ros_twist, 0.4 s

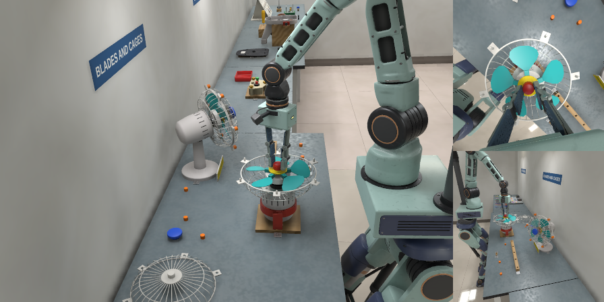R 321 -150 218, 0 -1 -100, 87 -48 0, 28. Base. Camera 324 1017 863, 11 -88 -46, -99 -10 -6

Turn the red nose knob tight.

twist: {linear: {x: -0.001, y: 0.000, z: 0.000}, angular: {x: 0.02, y: -0.02, z: -2.03}}
gripper: {position: 0.000}
cmd_vel: {linear: {x: 0.000, y: 0.000}, angular: {z: 0.000}}
